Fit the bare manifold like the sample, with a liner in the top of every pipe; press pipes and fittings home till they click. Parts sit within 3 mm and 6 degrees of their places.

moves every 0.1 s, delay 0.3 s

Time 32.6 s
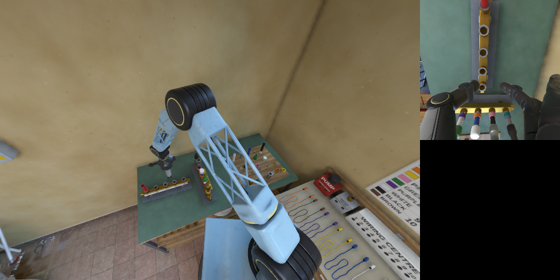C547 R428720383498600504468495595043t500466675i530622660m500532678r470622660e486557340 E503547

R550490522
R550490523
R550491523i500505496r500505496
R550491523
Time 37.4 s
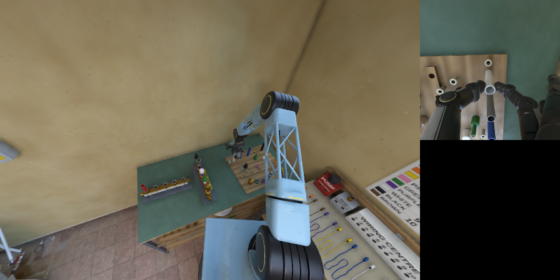C547 R552749438498600504468496595015t500480675i530618662m500518677r470618662e568583374 E503547

R493451496i500492505r500492505
R486448493i500492505r500492505
R480450490i500492505r500492505
R473455487e487465480
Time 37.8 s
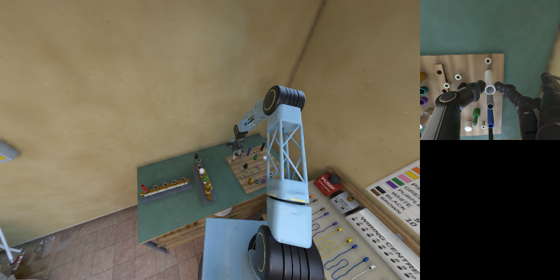C547 R551737438498600504468495595015t500480675i530608670m500518678r470608670e568575370 E503547

R467459485e484468480
R462464482e480471482
R459469481e478474482
R457473480e476477483
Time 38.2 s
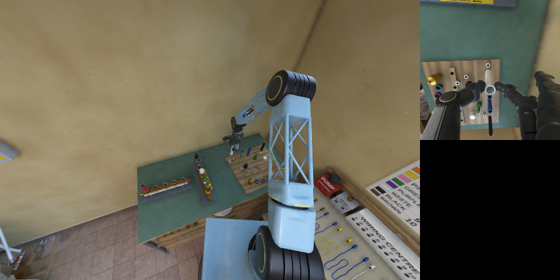C547 R542717433498600505468495595015t500480675i530600675m500518678r470600675e564558362 E503547

R455477479e474480484
R453479478e474482485
R452482478e474485486
R452485477e474487486
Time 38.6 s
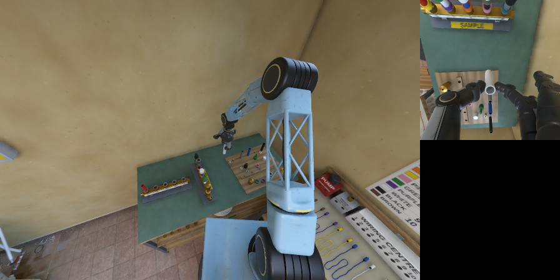C547 R524703425498600505468495595015t500480675i530599675m500518678r470599675e555546354 E503547

R452487477e474489487
R451488477e473491488
R451489477e473493488
R451491477e473495488
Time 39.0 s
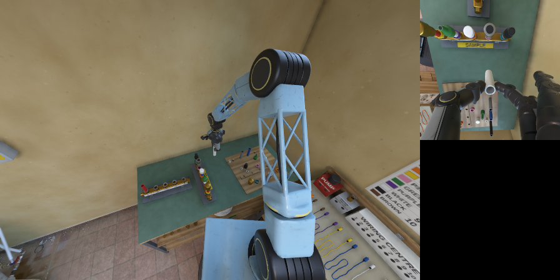C547 R504696416499600504468495595015t500480675i530599675m500518678r470599675e543539347 E503547

R451492477e473496489
R450493477e473497490
R450494477e473499490
R451496477e473500490
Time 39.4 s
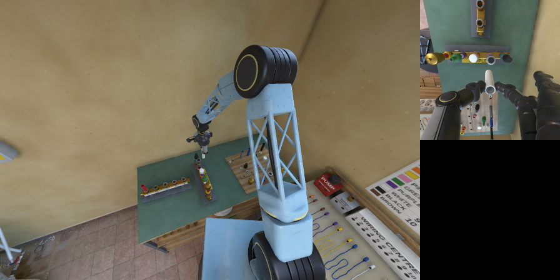C547 R483692406499600504468496595015t500480675i530599675m500518678r470599675e531536342 E503547

R451496477e473501491
R450497476e473503492
R450499476
R450501476
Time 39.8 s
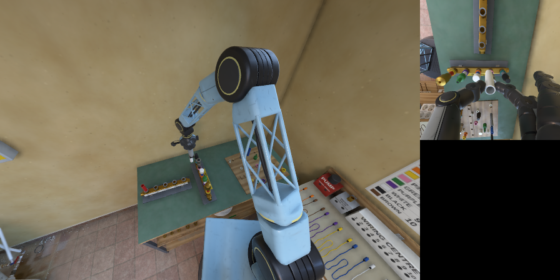C547 R461690396499600504468496595015t500480675i530599675m500518678r470599675e519535337 E503547

R451503476
R451506477
R451508477
R452511477
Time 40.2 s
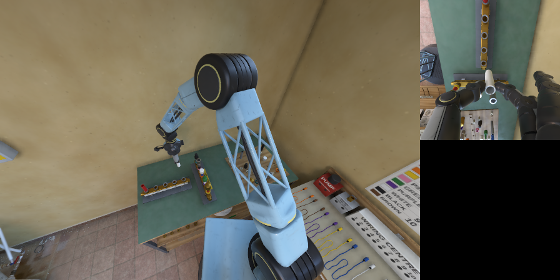C547 R440690386499600504468496595015t500480675i530599675m500518678r470599675e507537334 E503547

R453515477
R455521479
R457527480
R463534482
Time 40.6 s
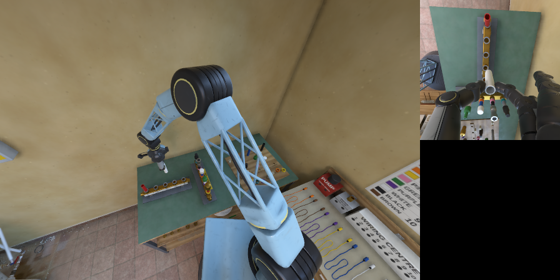C547 R419694376499600504468496595015t500480675i530599675m500518678r470599675e493542331 E503547

R469540485
R479543490
R487542494
R494533498
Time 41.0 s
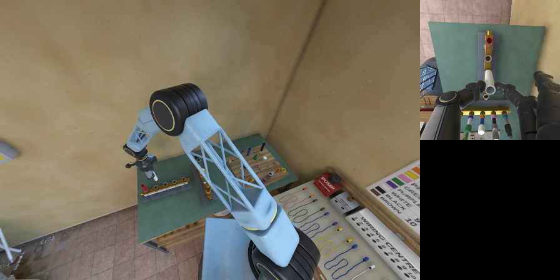C547 R402707368499600504468496595015t500480675i530599675m500518678r470599675e478553329 E503547

R498522499
R501510500e499507505
R501503500
hold
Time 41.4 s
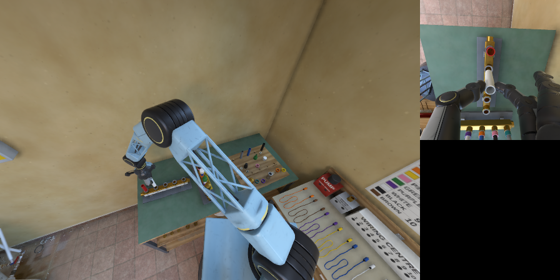C547 R396723366499600504468496595015t500480675i530599675m500518678r470599675e468566330 E503547

hold
hold
R501505500
R501510501
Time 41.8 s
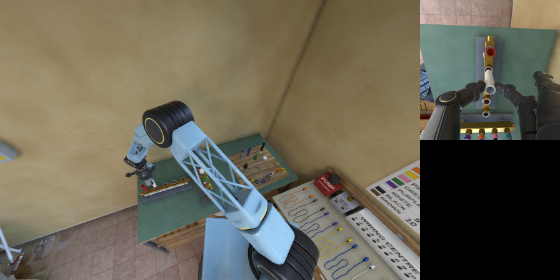C547 R396724366499600504468496595015t500480675i530599675m500518678r470599675e467568332 E503547

R501511501
R500509501
R500509499
R500510499
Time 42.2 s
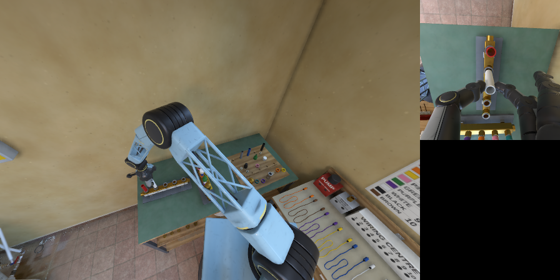C547 R396727366499600504468496595015t500480675i530599675m500518678r470599675e467569332 E503547

R500511500
R500511500
R500511500
R500511500
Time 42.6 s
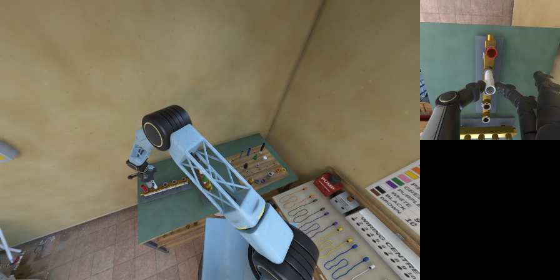C547 R396732366499600504468496595015t500480675i530599675m500518678r470599675e465572333 E503547

R501510500
R501510500
hold
R501509500
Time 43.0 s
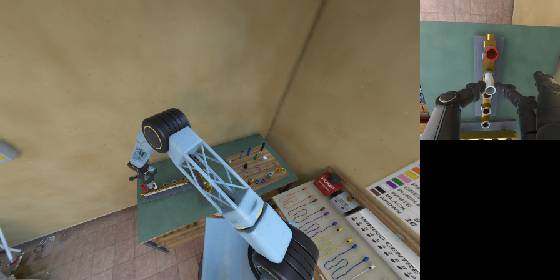C547 R396736366499600504468496595015t500480675i530599675m500518677r470599675e464576333 E503547

hold
hold
R502507500t500510496m500484494
R502505500t500499500m500499500
R502504499m500500501
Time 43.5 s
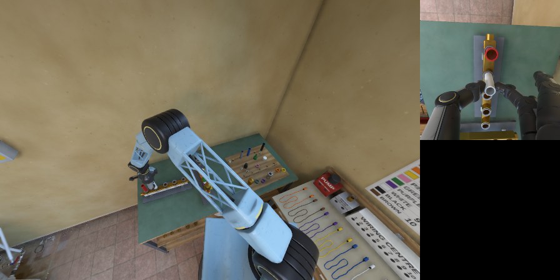C547 R395736366498600504468495595015t500480675i530599675m500518677r470599675e463577334 E503547

R501503499m500501500
R501499500t500500499
R501494500t500499500m500500499
R502482501t500495500i500502499m500504500r500502499
R504469502t500490500i500513492m500510500r500513492
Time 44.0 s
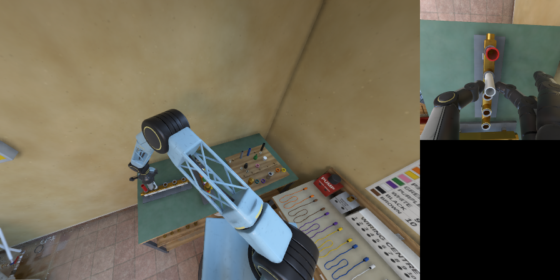C547 R396737366499600504468496595019t500478675i530599675m500520678r470599675e463577333 E503547

R513456506t500487501i500515491m500512501r500515491
R524451510t500492501i500514491m500508501r500514491
R535455516i500511491r500511491
R544465520m500501500r500510491
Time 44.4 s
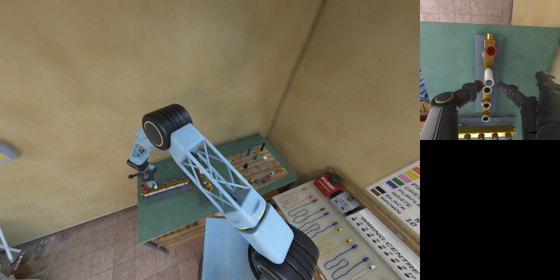C547 R398728367498600504468495595031t500472675i530605672m500526677r470605672e466571332 E503547

R550475523i500506495r500510492
R554482525i500505496r500510491e539478513
R556488526r500509492e538483514
R556493526t500501500i500505496r500505496e536487514
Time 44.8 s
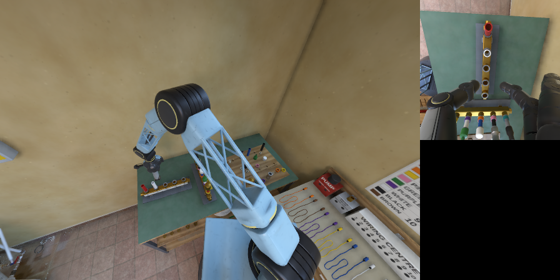C547 R413710374498600505468495595042t500466676i530615665m500531678r470616664e479555333 E503547

R556498526i500505496r500504496e535491514
R556500526i500505496r500501499e534493514
R557502526i500505496e534495514
R557504526e534497514
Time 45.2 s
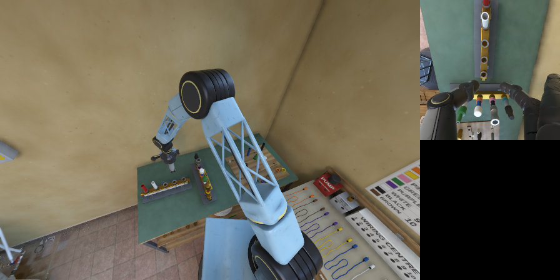C547 R437706385498600504468495595042t500466676i530619662m500532678r470624658e496547338 E503547

R557506526e534500515
R555507525e533502515
R555509525i500502498e533503515
R555510525e533505515
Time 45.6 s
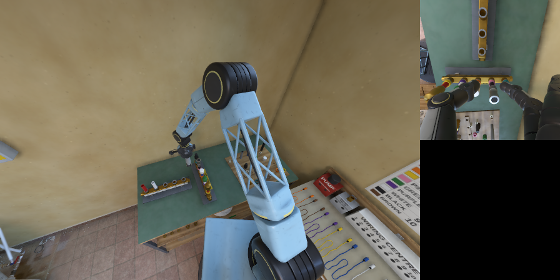C547 R461707396498600504468496595042t500466676i530623658m500532678r470625657e511544344 E503547

R555510525e534507515
R555511526e534508514
R555511526i500503497e535509514
R555512525e536511514
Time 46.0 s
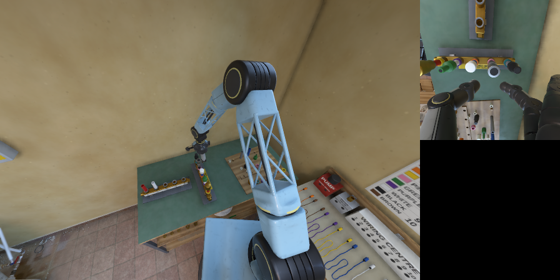C547 R485711406498600504468496595042t500466676i530623659m500532678r470625657e525546350 E503547

R556512525e536512513
R556511525e536513511
R555511525e537514510
R555512525e537515510
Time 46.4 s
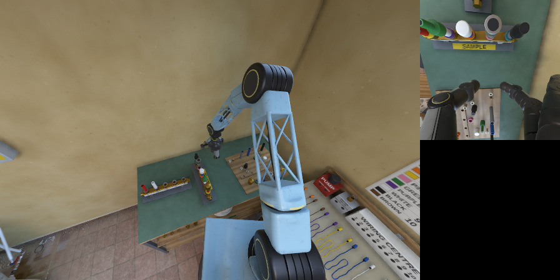C547 R508716417498600504468496595042t500466676i530622659m500532678r470625657e541550357 E503547

R555512526e536517509
R555511526e536518508
R555512525e536519507
R555511525e536520506
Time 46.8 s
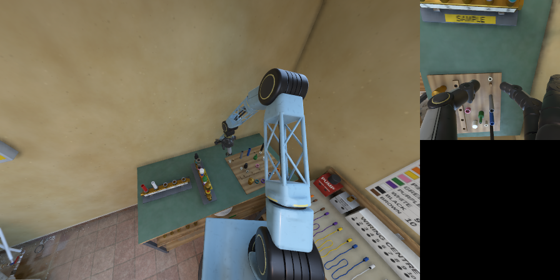C547 R532721428498600503468496595042t500466676i530622659m500532678r470624657e557557361 E503547

R555512525e535522505
R555512525e534524504
R555512525e533525503
R554512524e531526503
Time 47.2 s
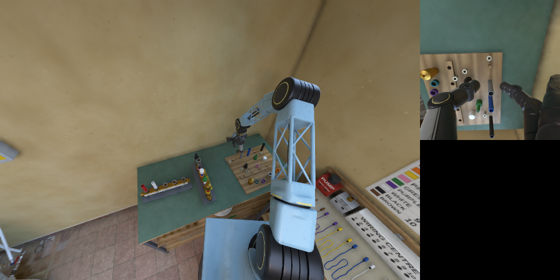C547 R556726439498600503468496595042t500466676i530622659m500532678r470624657e573565365 E503547

R549513522e527527503
R541516519e521527504
R526517513e513523504
R514515507
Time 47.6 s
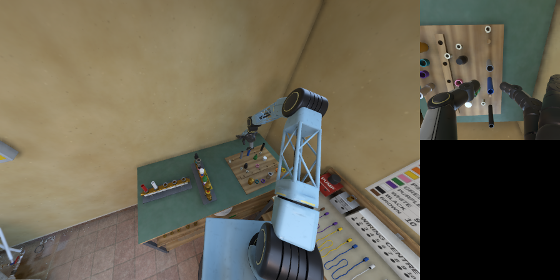C547 R579731449498600503468496595042t500466676i530622659m500532678r470624657e588577366 E503547

R505509502
hold
hold
hold
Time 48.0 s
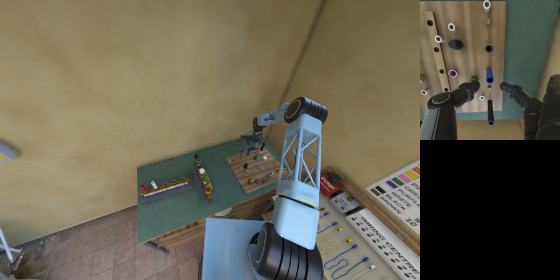C547 R589738454498600503468496595042t500466676i530622659m500532678r470624657e595587368 E503547

hold
R500512501t500504500i500502498m500497500
R500524501t500505500m500495500
R500529501t500505500
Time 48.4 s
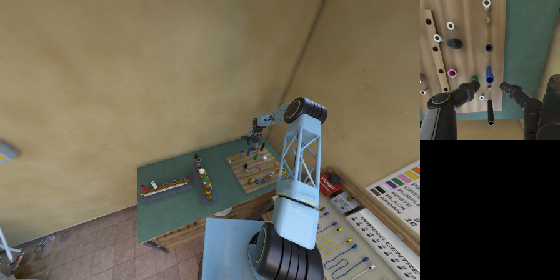C547 R589738454498600504468496595042t500466676i530622659m500532678r470624657e595587368 E503547

R500523501t500505500i500503497m500495500
R499513500t500505500m500495500
Rt500505500m500495500
Rt500505500m500495500
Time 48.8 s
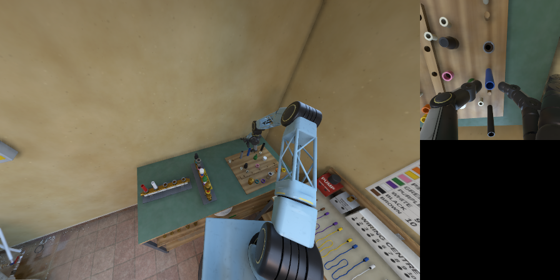C547 R589747454498600503468496595033t500471676i530621660m500527678r470624657e594594370 E503547

Rt500505500m500495500
Rt500505500m500495500
Rt500505500m500495500
Rt500506498i500502498m500489496r500498502
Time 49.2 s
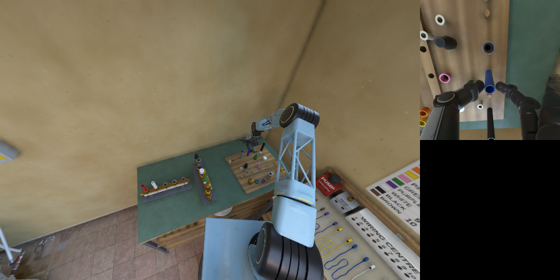C547 R589749454498600504468496595022t500476676i530621660m500522678r470624657e594596371 E503547

Rt500513494i500499501m500478490r500494505
Rt500520491i500495504m500469484r500493506
Ri500493505r500492506
Rt500520491i500492506m500469485r500492506
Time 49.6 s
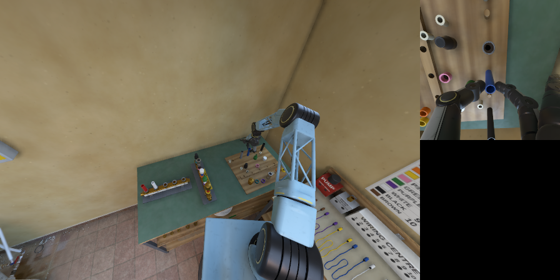C547 R589749454498600504468496595017t500479676i530620661m500519678r470624658e594596371 E503547

Ri500492506m500470486r500492506
R500498499i500492505r500492505
R500487499i500495503r500492505
R500474500r500492505
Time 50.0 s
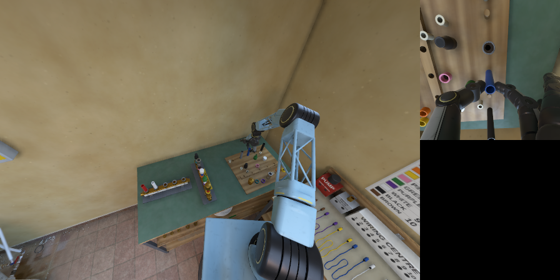C547 R589749454498600504468496595015t500480675i530613667m500518677r470614665e594596371 E503547

R497459499i500496502r500492505
R491450495
R484447492i500495503
R476450488i500495502r500498501
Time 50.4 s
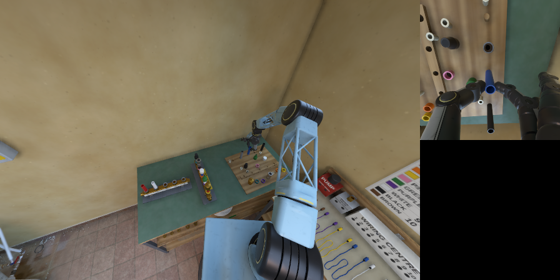C547 R589742454498600504468496595015t500480675i530606671m500518677r470605672e594592370 E503547

R468456485e486459484
R463460483e484462485
R459466480i500496502r500499500e480465486
R456470479
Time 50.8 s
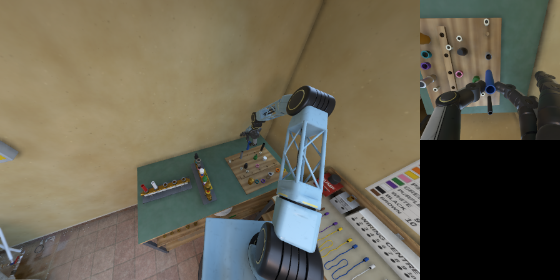C547 R581720450499600505468495595015t500480675i530600674m500518677r470600675e590573364 E503547

R454475478r500498500
R453477478r500497501
R452480477
R451483476
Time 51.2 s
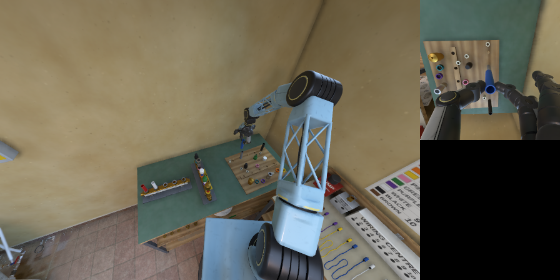C547 R563706442499600505468495595015t500480675i530596676m500518677r470598675e581558357 E503547

R450485476
R450487476
R449488476
R449490476e474488490
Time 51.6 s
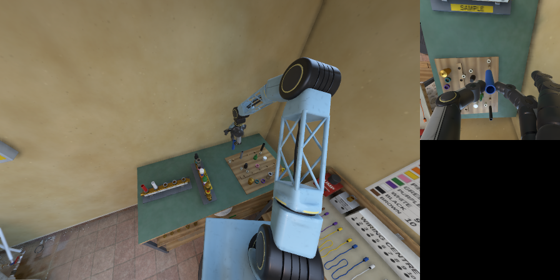C547 R542698432499600504468495595015t500480675i530595676m500518677r470596676e569547352 E503547

R449491476e475490491
R450492476e473490491
R449493476e472491492
R448494475
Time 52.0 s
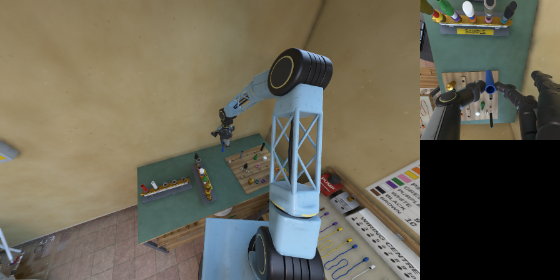C547 R521693422499600504468495595015t500480675i530595676m500518677r470596676e557540348 E503547

R449495476
R449496476
R449496476
R449497475
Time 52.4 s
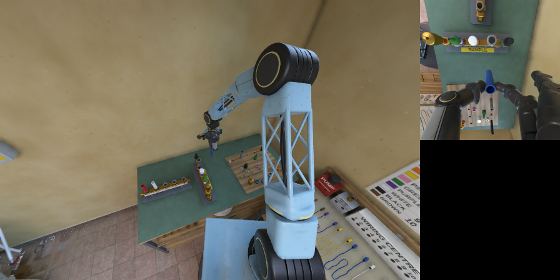C547 R498691412499600504468496595015t500480675i530595676m500518677r470596676e544536344 E503547

R449498475
R448500475
R448502476
R449504475e471506496
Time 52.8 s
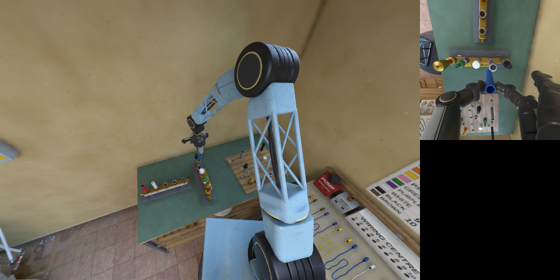C547 R476689401499600504468496595015t500480675i530595676m500518677r470596676e531534340 E503547

R449505476e471508497
R450507476
R450511476
R450515476
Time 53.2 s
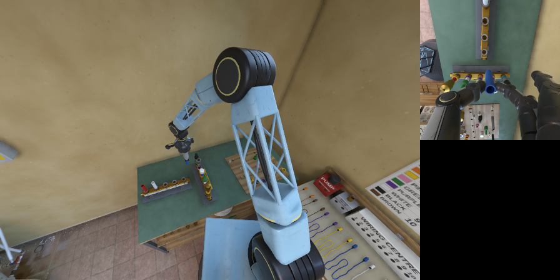C547 R454690391499600504468496595015t500480675i530595676m500518677r470596676e518536337 E503547

R452520477
R455525479
R460533481
R465539483
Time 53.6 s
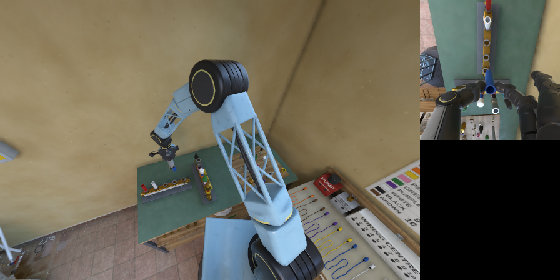C547 R433696381499600504468496595015t500480675i530595676m500518677r470596676e503541336 E503547

R475542488
R484542492
R493535496
R498524499e492516506
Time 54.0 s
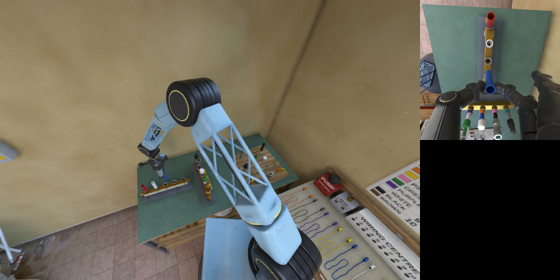C547 R416711373499600504468496595015t500480675i530595676m500518677r470596676e487552336 E503547

R500511500
hold
hold
hold
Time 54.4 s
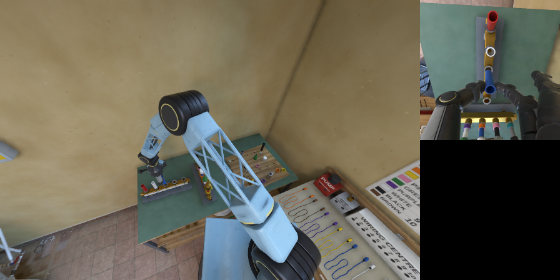C547 R413724371499600504468496595015t500480675i530595676m500518677r470596676e479562338 E503547

hold
R500505500
R500510500501500501500
R500512500
R501510499
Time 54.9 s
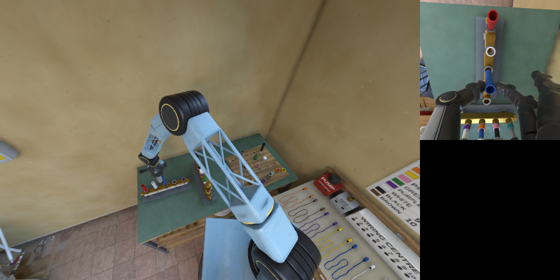C547 R413724371499600504468496595015t500480675i530595676m500518677r470596676e479563339 E503547

R501510500
R500510500
R500511500
R500512499
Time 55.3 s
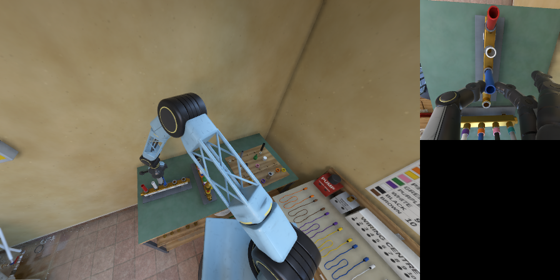C547 R413728371498600505468495595015t500480675i530595676m500518677r470596676e477565339 E503547

R500511499
R500510500
R500510500
R500510500
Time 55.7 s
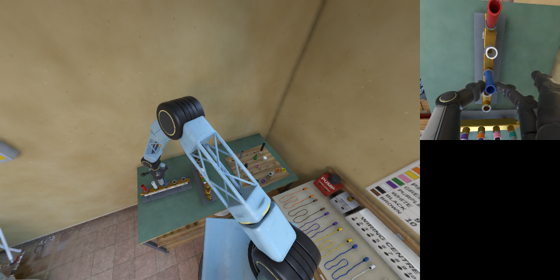C547 R413733371498600505468495595015t500480675i530595676m500518677r470596676e475569340 E503547

R501510500
R501508500
hold
hold
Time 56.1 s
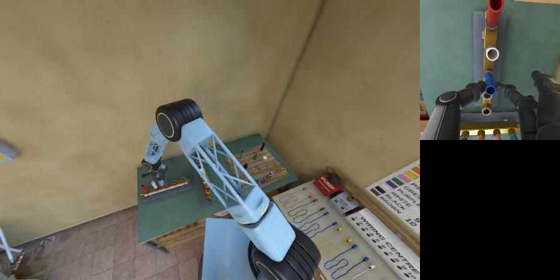C547 R412736372498600505468494595014t500481674i530595676m500519677r470596676e473571341 E503547

R501506500t500509497m500484494
R501504500t500499500m500499500
R501503500m500500501
R501502500t500499500m500501500
R500499501
R501495501t500499500
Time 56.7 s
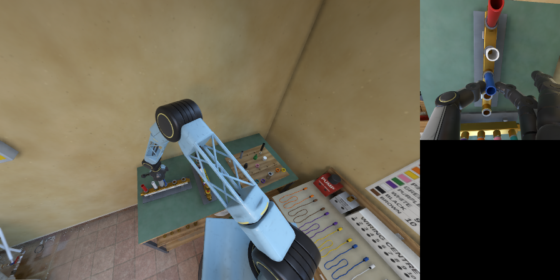C547 R412737371498600505468494595016t500480674i530595676m500520678r470596676e473571340 E503547

R502483501t500496500i500502499m500505500r500502499
R505469502t500490500i500515492m500508500r500515492
R515455507t500486500i500522487m500510500r500517491
R528450512t500490501i500522485r500516490
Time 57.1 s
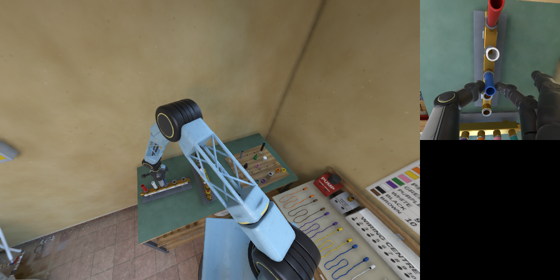C547 R413736371498600505468495595020t500478675i530595676m500521678r470596676e474571340 E503547

R542456519t500495501i500514489r500515489e544465505
R551466523499500499500t500500501i500510492r500512490
R557477527r500509492
R560484528t500501500r500505496
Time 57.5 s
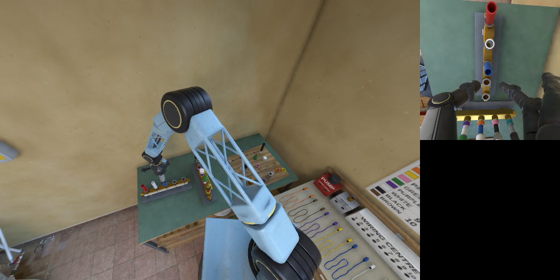C547 R419719374498600506468494595040t500467675i530614665m500530678r470611668e483557338 E503547

R562491529i500501499
R562495529
R562499529
R561502529e541498515
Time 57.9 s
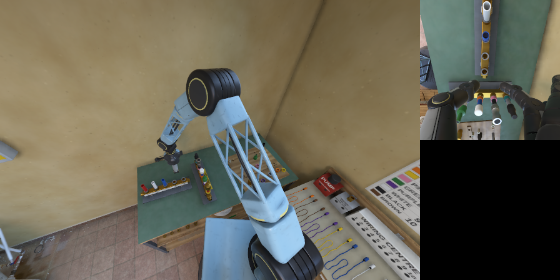C547 R442708385498600505468494595042t500466676i530624657m500531678r470623658e502546341 E503547

R562504528e541501516
R563506529e541503514
R562507529e540505513
R561508528e539507513
